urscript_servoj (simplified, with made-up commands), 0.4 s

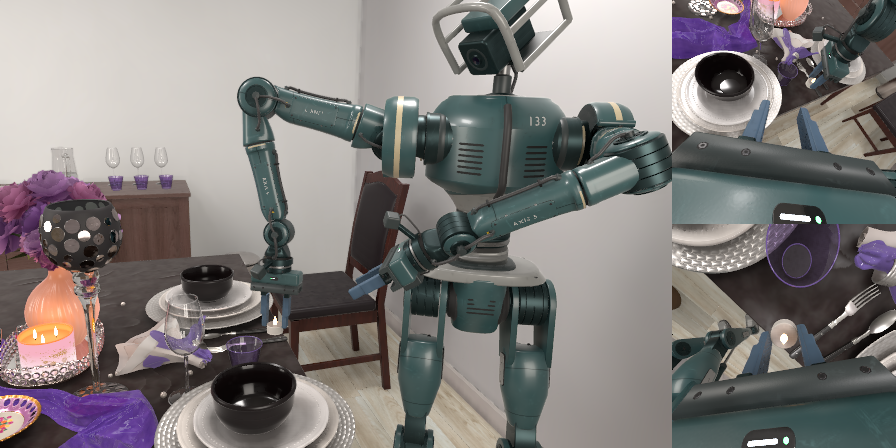R joints -21 109 -58 121 10 -16 -88, 155 -474 89, 12 -1 -99, -3 -100 1, 37. L joints 91 -8 -117 88 126 -11 149, 315 -265 253, -18 -79 -59, -98 15 9, 39. Torso joints 498. Camera 1198 -188 591, -96 -14 -24, -15 99 3
right: servoj([-0.3745, 1.8997, -1.0060, 2.1130, 0.1720, -0.2721, -1.5347])
right: rq_move(170)
left: servoj([1.5875, -0.1408, -2.0373, 1.5283, 2.1956, -0.1974, 2.5998])
left: rq_move(164)
set_torso([0.498])

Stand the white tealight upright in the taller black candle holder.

right: servoj([-0.3078, 2.2130, -1.0262, 2.1277, 0.3148, -0.0390, -1.3739])
right: rq_move(173)
left: servoj([1.5888, -0.1407, -2.0381, 1.5297, 2.1955, -0.1962, 2.6007])
